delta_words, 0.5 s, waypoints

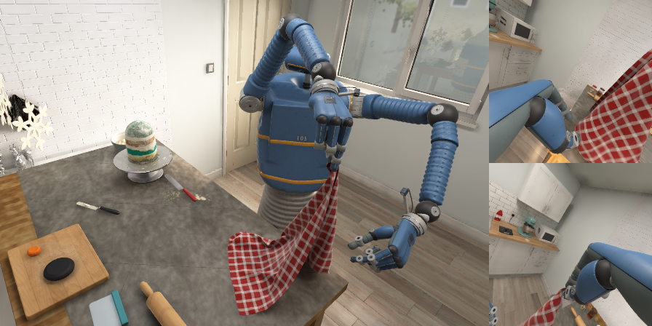R 289 456 807, -2 93 -37, -6 -38 -92, 0, tips 27 62 199, 30 86 201, 11 72 101, -19 69 90. L 444 821 801, -85 50 14, 16 -1 99, 19, tips 27 -43 198, 28 -107 199, 11 -69 120, -18 -65 107. Camera 960, 2 50 86, 100 -5 0

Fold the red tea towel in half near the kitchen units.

R right 15 down 3 near 1 tipnear 1 ccw 2t502530489i504473489m500500500r500500500 L right 17 down 4 away 1 open 1t500500500i500500500m500500500r500500500
